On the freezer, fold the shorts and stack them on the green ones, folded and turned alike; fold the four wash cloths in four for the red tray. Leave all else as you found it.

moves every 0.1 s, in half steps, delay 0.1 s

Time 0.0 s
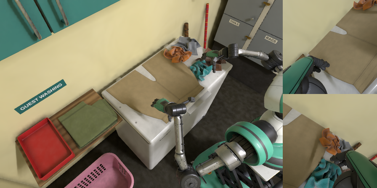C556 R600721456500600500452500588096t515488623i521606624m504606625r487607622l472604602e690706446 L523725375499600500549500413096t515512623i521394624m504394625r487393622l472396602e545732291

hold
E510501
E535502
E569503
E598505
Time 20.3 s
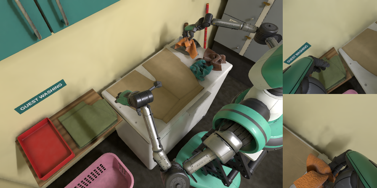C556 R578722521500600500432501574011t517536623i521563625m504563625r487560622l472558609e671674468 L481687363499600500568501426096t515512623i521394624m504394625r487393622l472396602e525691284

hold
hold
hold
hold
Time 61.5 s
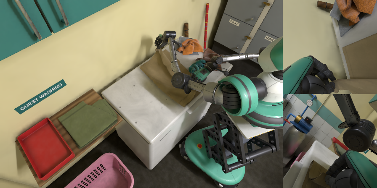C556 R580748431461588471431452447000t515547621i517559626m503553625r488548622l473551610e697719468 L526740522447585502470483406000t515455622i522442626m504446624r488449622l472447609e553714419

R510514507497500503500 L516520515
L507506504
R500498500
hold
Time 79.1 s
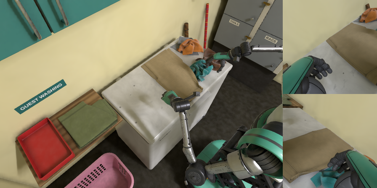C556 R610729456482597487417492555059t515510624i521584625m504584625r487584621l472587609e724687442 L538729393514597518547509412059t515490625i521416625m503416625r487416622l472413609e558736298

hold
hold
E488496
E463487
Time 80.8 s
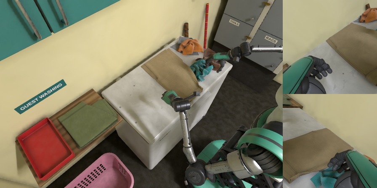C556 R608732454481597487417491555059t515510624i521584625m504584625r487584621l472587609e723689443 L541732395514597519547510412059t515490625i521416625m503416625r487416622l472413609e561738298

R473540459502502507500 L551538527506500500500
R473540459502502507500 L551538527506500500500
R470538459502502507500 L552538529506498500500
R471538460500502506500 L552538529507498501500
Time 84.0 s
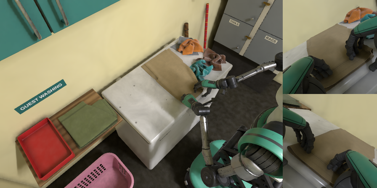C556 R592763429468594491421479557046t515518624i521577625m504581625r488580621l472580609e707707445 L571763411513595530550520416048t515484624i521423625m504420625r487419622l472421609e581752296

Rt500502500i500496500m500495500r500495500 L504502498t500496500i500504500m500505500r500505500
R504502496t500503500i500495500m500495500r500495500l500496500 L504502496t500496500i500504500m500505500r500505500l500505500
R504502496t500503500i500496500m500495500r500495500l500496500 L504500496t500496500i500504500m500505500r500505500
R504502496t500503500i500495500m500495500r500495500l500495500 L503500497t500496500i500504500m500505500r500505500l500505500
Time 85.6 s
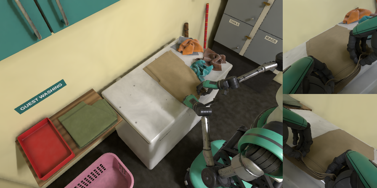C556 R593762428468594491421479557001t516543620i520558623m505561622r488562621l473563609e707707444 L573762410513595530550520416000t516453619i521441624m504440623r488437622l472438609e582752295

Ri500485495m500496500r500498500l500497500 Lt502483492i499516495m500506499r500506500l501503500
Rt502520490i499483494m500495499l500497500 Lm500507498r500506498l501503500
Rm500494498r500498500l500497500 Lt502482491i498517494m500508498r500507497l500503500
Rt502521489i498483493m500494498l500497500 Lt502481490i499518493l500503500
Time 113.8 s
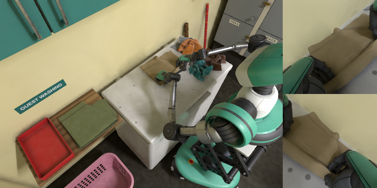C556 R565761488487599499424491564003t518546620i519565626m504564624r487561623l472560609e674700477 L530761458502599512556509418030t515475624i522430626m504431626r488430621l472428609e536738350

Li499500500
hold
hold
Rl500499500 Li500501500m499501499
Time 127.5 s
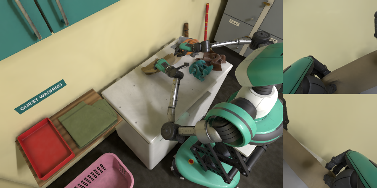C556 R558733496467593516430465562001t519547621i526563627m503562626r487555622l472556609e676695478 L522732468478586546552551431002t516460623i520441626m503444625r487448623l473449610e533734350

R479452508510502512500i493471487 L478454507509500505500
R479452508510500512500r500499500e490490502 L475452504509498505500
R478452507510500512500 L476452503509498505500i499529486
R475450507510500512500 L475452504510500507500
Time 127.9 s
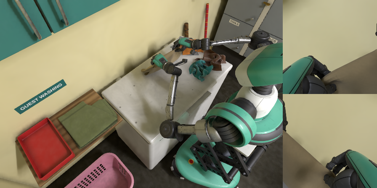C556 R553722498460588523434454560001t519547621i525564627m503562626r487554622l472556609e674693478 L517721469474582551550557435002t516460623i520441627m503444626r487448623l473449610e531731352

R472452507509502511500 L472454501510500507500
R469452504509502511500 L469454499510500507500
R465452503509500511500 L466454496510500507500m502513493e483482495
R462452500509500511500 L464452495510500507500e481482494
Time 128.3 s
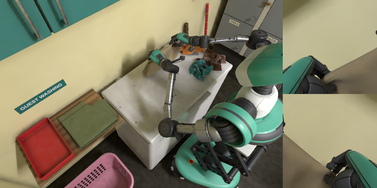C556 R547712499453583529439445557001t519547621i525564627m503562626r487554622l472556609e669693479 L511712470470577557547563439002t516460623i521441627m503444626r487448623l473449610e528728351

R459450498510500512500 L462452495510498507500e484484494
R457450499510500512500i495470487 L460452493510498507500
R453450498509500511500e460490499 L457454491510500507500
R452452497509500511500e456488498 L456454489510500507500
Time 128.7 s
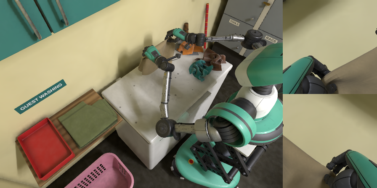C556 R537702499446577534443437553001t518548621i523565627m503562626r487554622l472556609e660691479 L502702469466571562544570444002t516460623i521441627m504444626r487448623l473449610e525725350

R450452495509500511500e453490495 L454454488512500505500
R452456497508500510500i498468486e454492494 L457458488512500505500
R470470497505500507500 L473472491509500505500
L490490496503500503500
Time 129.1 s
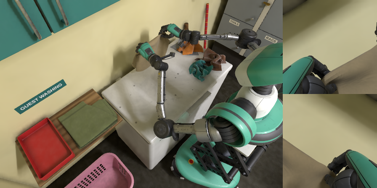C556 R526692499441571538448430549000t517548621i522565627m503562625r487554622l472556609e651689478 L493692467463565567541576449002t517460623i521441627m504444626r487448623l473449610e522722348

Rl500499500
hold
hold
hold
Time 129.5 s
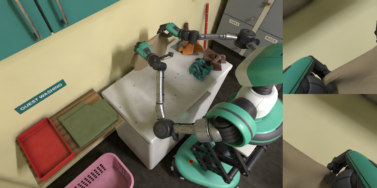C556 R526692499440570538448429549000t518548621i523565627m503562625r487554622l472555609e651689478 L492692467463564567541576449002t517460623i521441627m504444626r487448623l473449610e522722348

hold
hold
hold
hold
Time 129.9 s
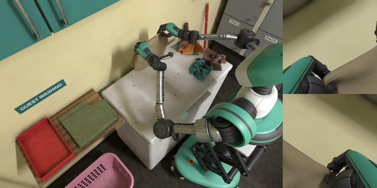C556 R526692499440570538448430549000t518548621i523565627m503562625r487554622l472555609e651690478 L492692467463564567541576449002t517460623i521441627m504444626r487448623l473449610e522722348

hold
hold
hold
hold
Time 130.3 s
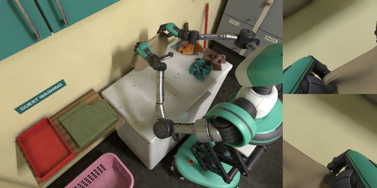C556 R526692499440570538448430549000t518548621i523565627m503562625r487554622l472555609e651690478 L492692467463564567541576449002t517460623i521441627m504444626r487448623l473449610e522722348

hold
hold
hold
hold
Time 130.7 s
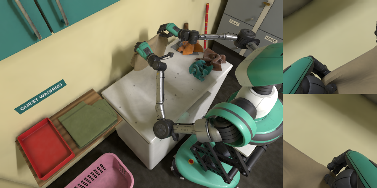C556 R526692499440570538448430549000t518548621i523565627m503562625r487554622l472555609e652690478 L492692467463564567541576449002t517460623i521441627m504444626r487448623l473449610e522722348

hold
hold
hold
hold
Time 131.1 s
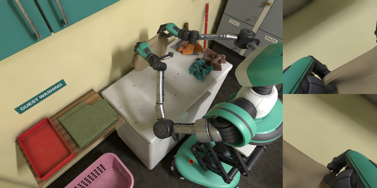C556 R526692499440570538448430549000t518548621i523565627m503562625r487554622l472555609e651690478 L492692467463564567541576449002t517460623i521441627m504444626r487448623l473449610e522722348

hold
hold
hold
hold
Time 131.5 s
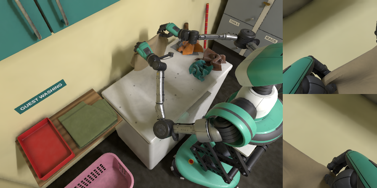C556 R526692499440570538448430549000t518548621i523565627m503562625r487554622l472555609e651690478 L492692467463564567541576449002t517460623i521441627m504444626r487448623l473449610e522722348

hold
hold
hold
hold
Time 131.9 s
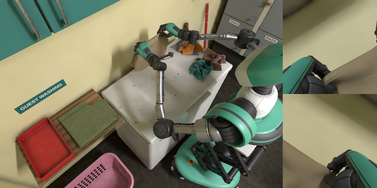C556 R526692499440570538448430549000t518548621i523565627m503562625r487554622l472555609e651690478 L492692467463564567541576449002t516460623i521441627m504444626r487448623l473449610e522722348

hold
hold
B500501500
B500505501
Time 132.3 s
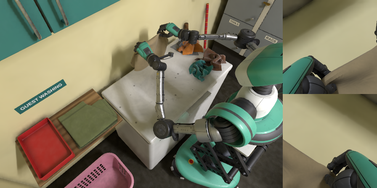C556 R526692499440570538448430549000t518548621i523565627m503562625r487554622l472555609e651690478 L492692467463564567541576449002t516460623i521441627m504444626r487448623l473449610e522722348

B500512502
B499521503
B499529505
B498535506
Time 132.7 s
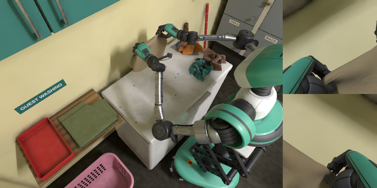C556 R521692494440570538448430548000t518548621i523565627m503562625r487554622l472555609e645690472 L488692463462564567541576449002t516460623i521441627m504444626r487448623l473449610e517722341

B498541507
B498547507
B498552508
B498556509
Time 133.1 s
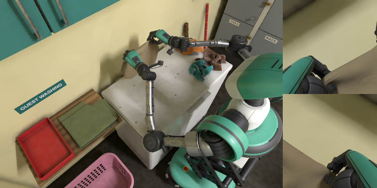C556 R505692478439570537447429547000t518548621i523565627m503562625r487554622l472555609e628690458 L472692446461564566542576451002t516460623i521441627m504444626r487448623l473449610e503722325

B497559510
B497561510
B497562510
B497562510
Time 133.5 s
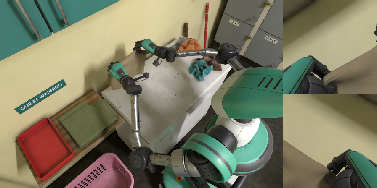C556 R483692456438570535446430545000t518548621i523565627m503562625r487554622l472555609e607690440 L451692423459564565544576452002t516460623i521441627m504444626r487448623l473449610e486722302

B497561510
B498558510
B498555510
B498551509
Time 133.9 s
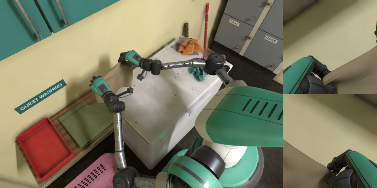C556 R462692433437570533444430544000t518548621i523565627m503562625r487554622l472555609e586690421 L431692399457564564545576453002t516460623i521441627m504444626r487448623l473449610e470722280

B498546507
B498540506
B498534506
B499527505
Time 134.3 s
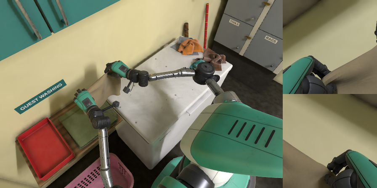C556 R446692415437570532443430543000t518548621i523565627m503562625r487554622l472555609e573690408 L417692381456564563546576454002t516460623i521441627m504444626r487448623l473449610e459722264

L504498502 B499520503
B500512502
hold
hold
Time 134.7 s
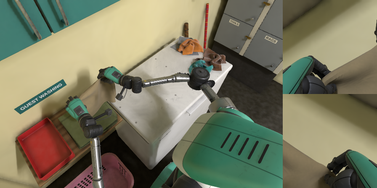C556 R440692408436570531443430542000t518548621i523565627m503562625r487554622l472555609e568690403 L411692373455564562547576455002t516460623i521441627m504444626r487448623l473449610e455722259

hold
hold
hold
L499498496
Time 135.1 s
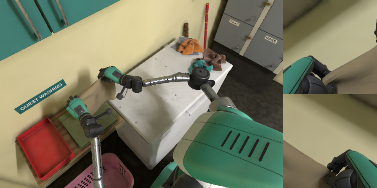C556 R441692410436570531443430542000t518548621i523565627m503562625r487554622l472555609e568690403 L412692374455564562546576455002t516460623i521441627m504444626r487448623l473449610e455722259

hold
hold
hold
hold
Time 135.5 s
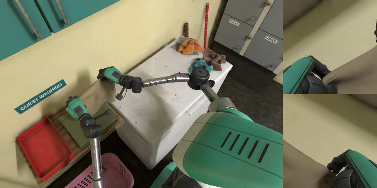C556 R441692409436570531443430542000t518548621i523565627m503562625r487554622l472555609e568690403 L411692374455564562546576455002t516460623i521441627m504444626r487448623l473449610e455722259

hold
hold
hold
hold
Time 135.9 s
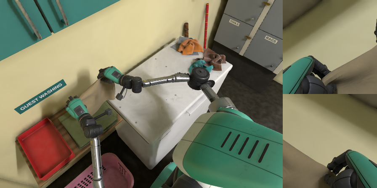C556 R441692409436570531443430542000t518548621i523565627m503562625r487554622l472555609e568690403 L411692374455564562546576455002t516460623i521441627m504444626r487448623l473449610e455722259

hold
hold
hold
hold
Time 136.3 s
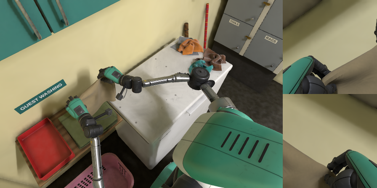C556 R441692409436570531443430542000t518548621i523565627m503562625r487554622l472555609e568690403 L411692374455564562546576455002t516460623i521441627m504444626r487448623l473449610e455722259

hold
hold
hold
hold
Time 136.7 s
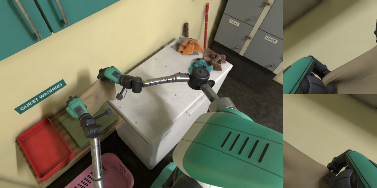C556 R441692409436570531443430542000t518548621i523565627m503562625r487554622l472555609e568690403 L411692374455564562546576455002t516460623i521441627m504444626r487448623l473449610e455722259

hold
hold
hold
hold
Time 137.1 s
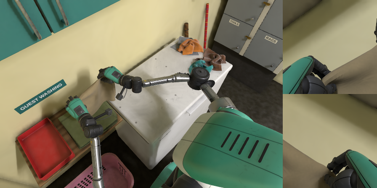C556 R441692409436570531443430542000t518548621i523565627m503562625r487554622l472555609e568690403 L411692374455564562546576455002t516460623i521441627m504444626r487448623l473449610e455722259

hold
hold
hold
hold
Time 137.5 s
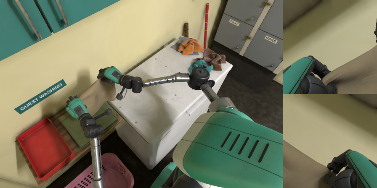C556 R441692409436570531443430542000t518548621i523565627m503562625r487554622l472555609e568690403 L411692374455564562546576455002t516460623i521441627m504444626r487448623l473449610e455722259

hold
hold
hold
hold
hold
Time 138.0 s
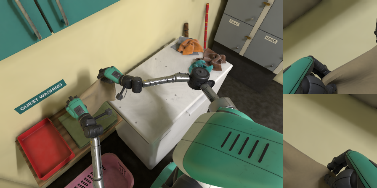C556 R441692409436570531443430542000t518548621i523565627m503562625r487554622l472555609e568690403 L411692374455564562546576455002t516460623i521441627m504444626r487448623l473449610e455722259

hold
R480496499503500503500 L474496501501500502500
R458494497504500505500 L450494504504500502500
R446496496504498507500 L439494506505500503500
R448496498504498507500 L439494506507500505500
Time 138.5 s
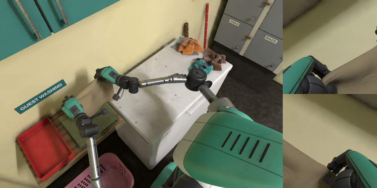C556 R435691409435568532444428541000t518548621i522565627m503562625r487554622l472555609e564690402 L405691375455563563546577456002t516460623i521441627m504444626r487448623l473449610e455721260

R453496498504500507500 L444496506
R456494498504500507500 L450494506504500505500
R460496500505500506500 L454496508505500503500
R462498502505500506500 L457498508505500503500
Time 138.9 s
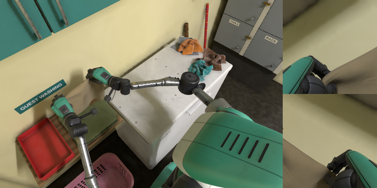C556 R424691409431564534448424538000t518548621i522565627m503562625r487554622l472555609e553692396 L391691377453559565543580458002t516460623i521441627m504444626r487448623l473449610e453717263

R466498503502500506500 L460500508504500505500
R468498506502500506500e474496483 L462498512r501503499
R472500508 L466498513504500502500
R474500509503500503500 L469498516504500502500
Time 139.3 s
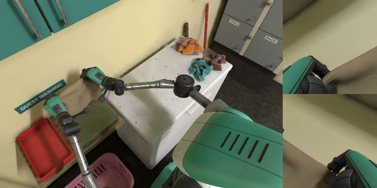C556 R416691411429561535450421537000t518548621i522565627m503562625r487554622l472555609e547691392 L383691379453557567542582460002t516460623i521441627m504444626r487448623l473449610e452713267

R475502511503500503500 L469504516503500503500
R474506512501500504500 L469506519503500503500
R474508512501500504500 L469508519504498502500
R476510513503500503500 L470508518503498503500
